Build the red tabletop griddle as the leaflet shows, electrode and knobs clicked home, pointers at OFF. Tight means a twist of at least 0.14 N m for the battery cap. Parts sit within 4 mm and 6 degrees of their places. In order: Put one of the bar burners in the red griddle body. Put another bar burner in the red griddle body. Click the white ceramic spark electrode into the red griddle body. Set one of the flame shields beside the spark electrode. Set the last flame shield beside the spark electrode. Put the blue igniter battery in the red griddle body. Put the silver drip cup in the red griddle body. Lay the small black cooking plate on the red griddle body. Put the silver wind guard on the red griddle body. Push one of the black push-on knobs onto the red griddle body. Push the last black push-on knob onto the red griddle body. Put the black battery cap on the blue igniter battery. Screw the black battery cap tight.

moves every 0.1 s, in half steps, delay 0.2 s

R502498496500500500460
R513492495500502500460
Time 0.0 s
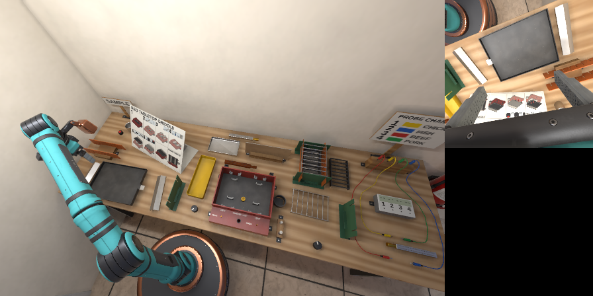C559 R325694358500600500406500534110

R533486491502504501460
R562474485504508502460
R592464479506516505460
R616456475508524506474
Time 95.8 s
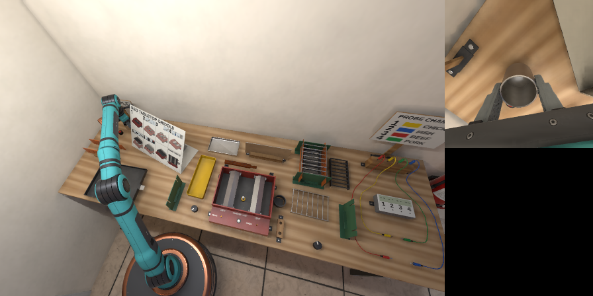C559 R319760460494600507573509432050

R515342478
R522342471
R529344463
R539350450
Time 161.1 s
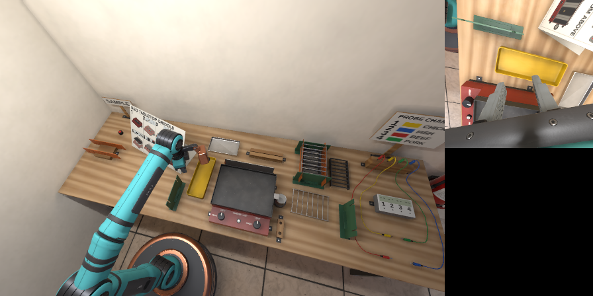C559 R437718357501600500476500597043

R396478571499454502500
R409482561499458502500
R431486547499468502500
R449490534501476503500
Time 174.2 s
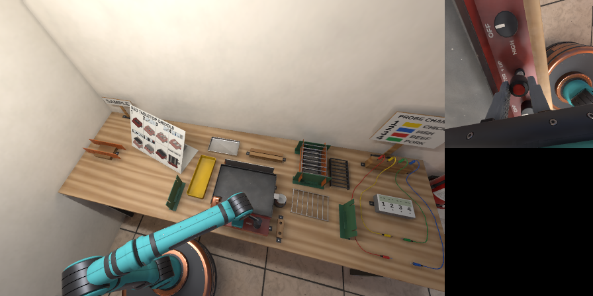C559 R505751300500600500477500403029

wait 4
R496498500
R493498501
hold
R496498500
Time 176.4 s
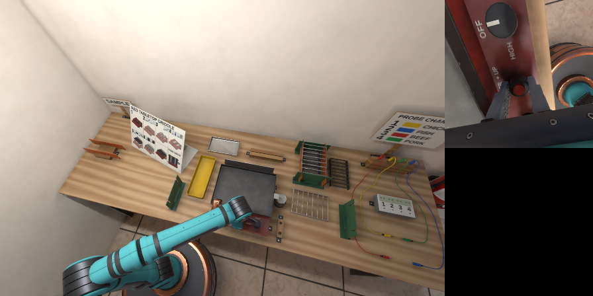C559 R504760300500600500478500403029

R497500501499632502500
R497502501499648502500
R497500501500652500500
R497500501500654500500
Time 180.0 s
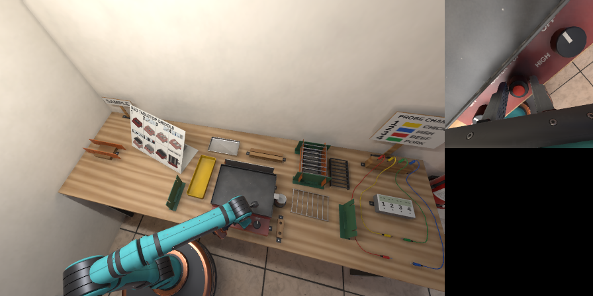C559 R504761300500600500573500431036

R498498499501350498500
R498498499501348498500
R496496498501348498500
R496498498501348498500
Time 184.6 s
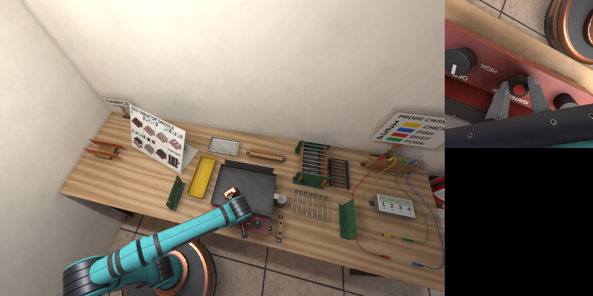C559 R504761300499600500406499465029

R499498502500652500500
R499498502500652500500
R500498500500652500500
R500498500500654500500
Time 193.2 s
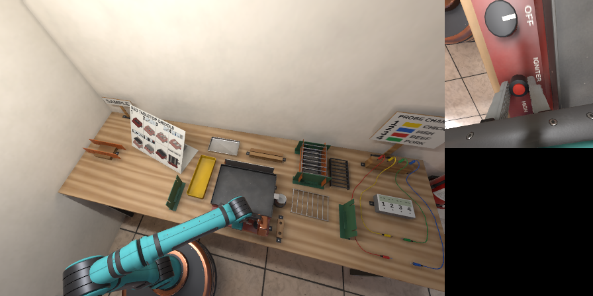C559 R504761300499600501531499595029

R498500499497652501500
R498500499499652502500
R498500499499652502500
R498500499499652502500
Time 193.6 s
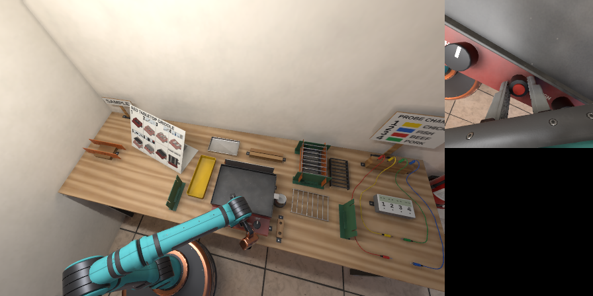C559 R504761300500600501591500542029

R498500499499652502500
R498500499499646502500
R498500499501608503500
hold
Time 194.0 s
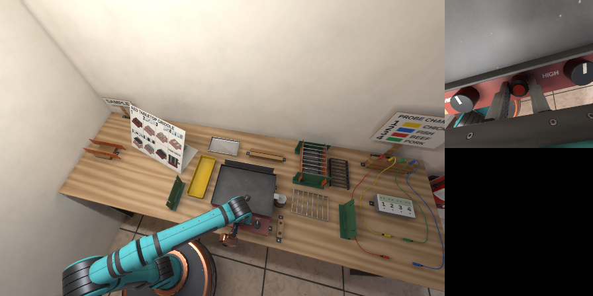C559 R504761300500600500593500463029

R498500499502526501500
hold
hold
hold
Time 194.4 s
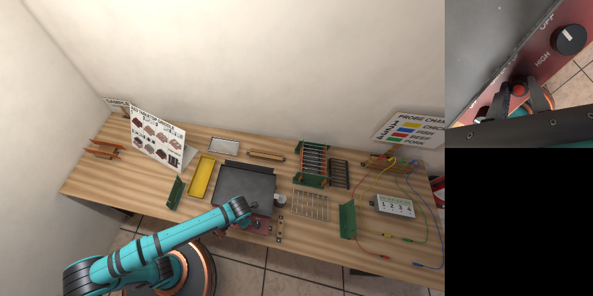C559 R504761300500600500566500425029

R498498499502498501510
R498498499502492501507
R498496499502452501500
R498496499502408501500
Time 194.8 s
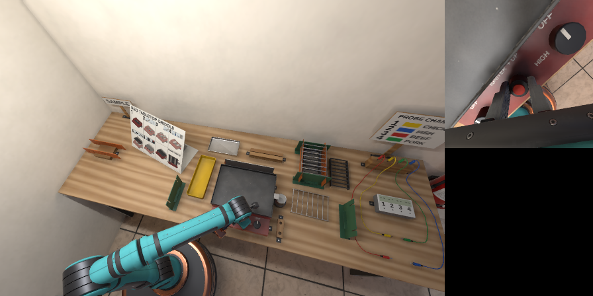C559 R504761300500600500565500424029

R498496499502370501500
R498496499502354501500
R498498499502348501500
R498498499501346498500
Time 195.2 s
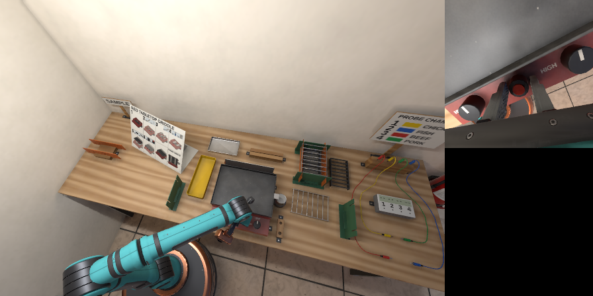C559 R504761300499600500592501461036

R498498499501344498500
R496498498501344498500
R496498498501344498500
R496498498501344498500
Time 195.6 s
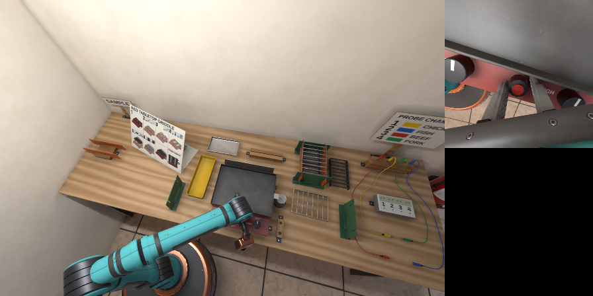C559 R504761300499600500591501542036

R498496499503346499500
R498496499503346499500
R498496499503346499500
R498498499501352498500
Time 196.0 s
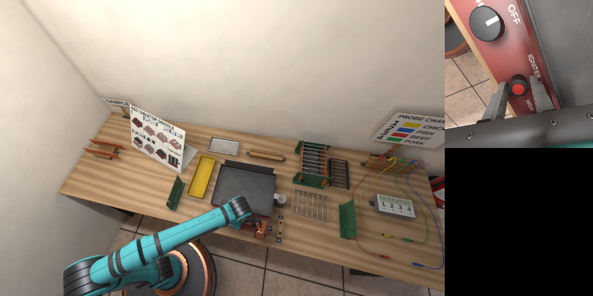C559 R504761300499600500530500595036

R496498498501390498500
hold
hold
hold
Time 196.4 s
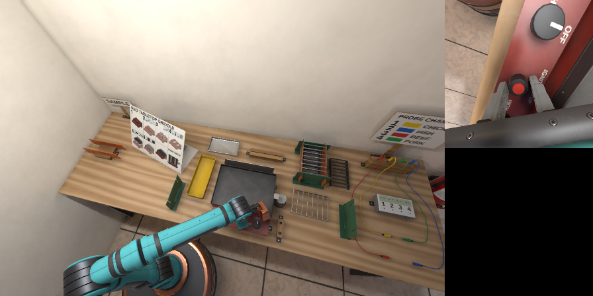C559 R504761300499600500459500591036

hold
R498498499500500500500
R498496499500500500464
hold
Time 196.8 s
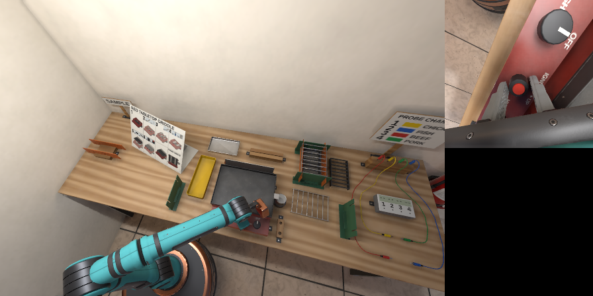C559 R504761300499600500453499588036

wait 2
R498496499500508500500
R498498499500546500500
R498498499500590500500
R498498499500626500500
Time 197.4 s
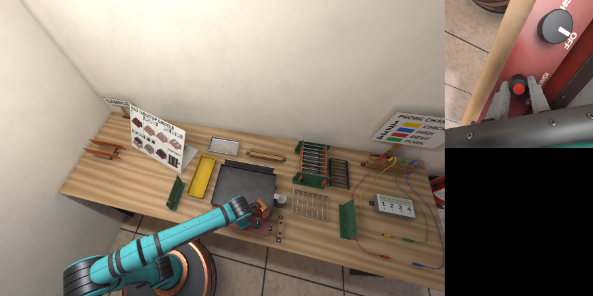C559 R504761300499600500454499589029

R498498499500644500500
R498498499497650501500
R498498499497654501500
R498498499499654502500
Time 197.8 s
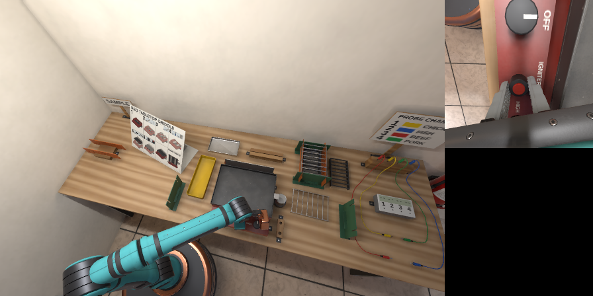C559 R504761300500600501507499600029

R498498499499654502500
R498500499499652502500
R498500499499652502500
R498500499499654502500
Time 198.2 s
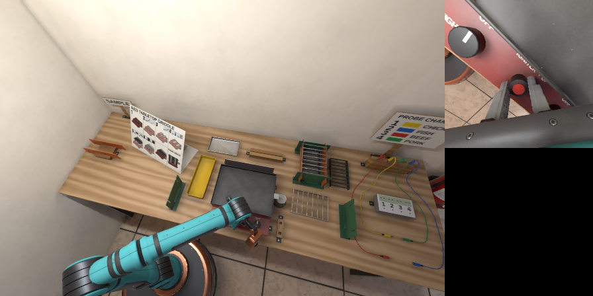C559 R504761300500600501578499563029

R497500501498646504500
R499500502499608502500
R500500500501564503500
hold
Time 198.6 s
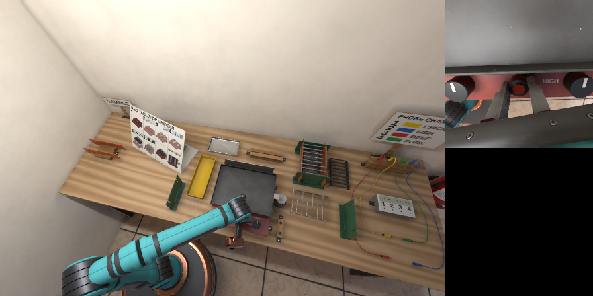C559 R504761300501600500599500487029

hold
R498500499500504500500
hold
hold
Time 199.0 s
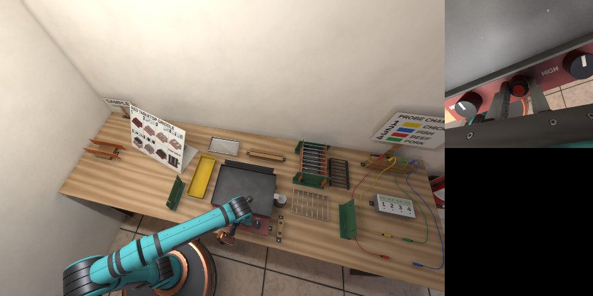C559 R504761300499600501592501460029

R498500499500542500500
R498500499500578500500
R498500499500580500500
R498500499500554500500
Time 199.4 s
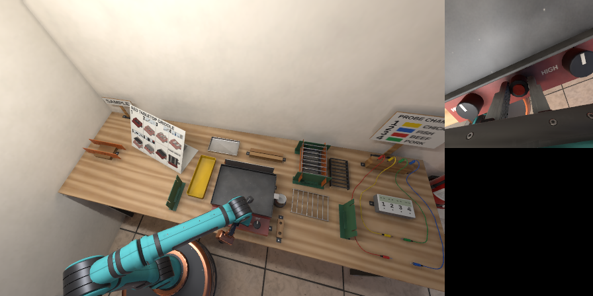C559 R504762300499600500588501452029

hold
hold
hold
hold
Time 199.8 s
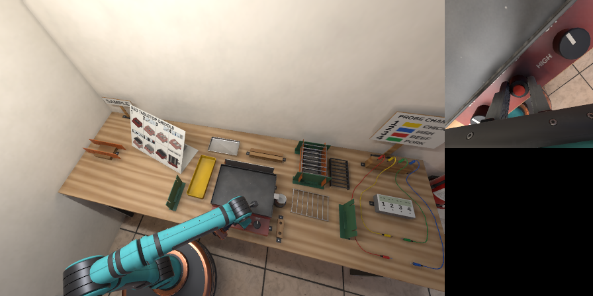C559 R504762300500600500571500430029

R498498499500502500516
R498496499
hold
R496492498
R496476498
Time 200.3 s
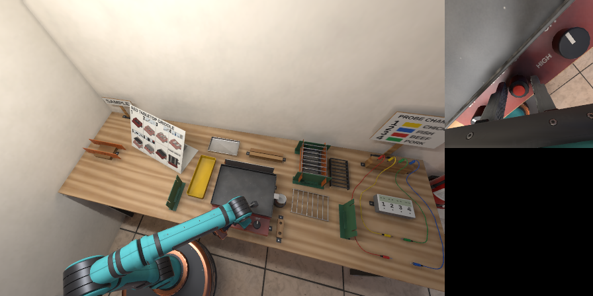C559 R504762300500600500570500429045

R496456498500498500500
R498424499500490500500
R498398499500480500500
R501376503500470500500
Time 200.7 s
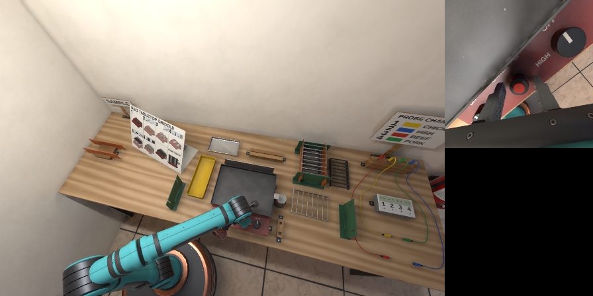C559 R504759300500600500570500428045

R502366505500462500500
R506370511500462500500
R509380519500462500500
R512404532500466500500
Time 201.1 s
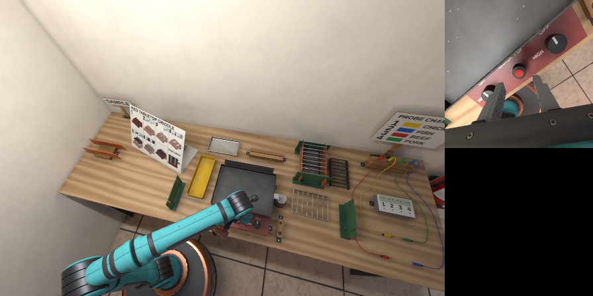C559 R504743301500600500578500438045

R516430541500472500500
R515464538500480500500
R511492527
R506504516
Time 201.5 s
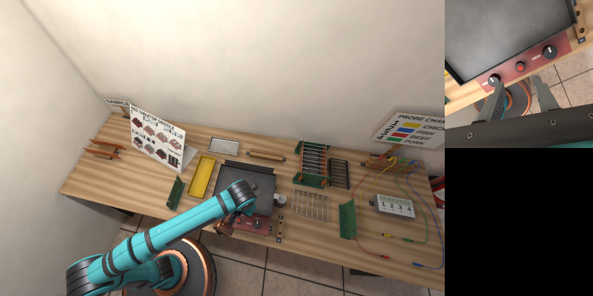C559 R506727304499600500588500452045

hold
hold
hold
hold
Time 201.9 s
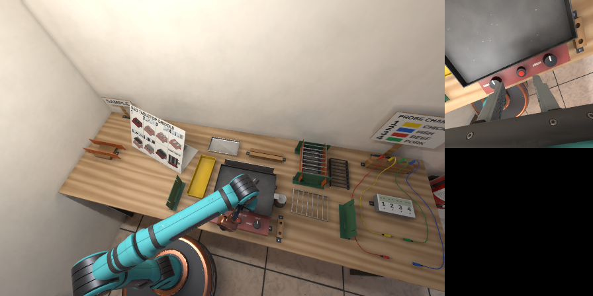C559 R508726308499600500591501458045

hold
hold
hold
hold
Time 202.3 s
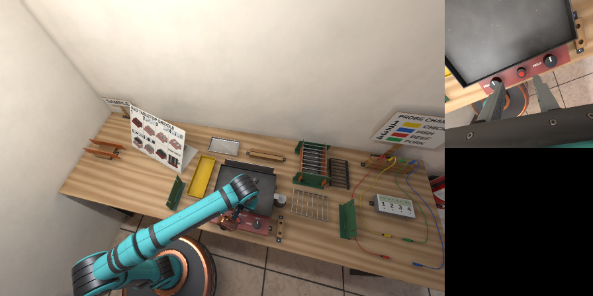C559 R508726309499600500591501458045

hold
hold
hold
hold
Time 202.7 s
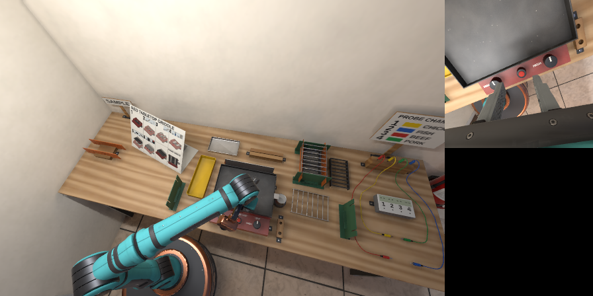C559 R508726309499600500591501458045

done
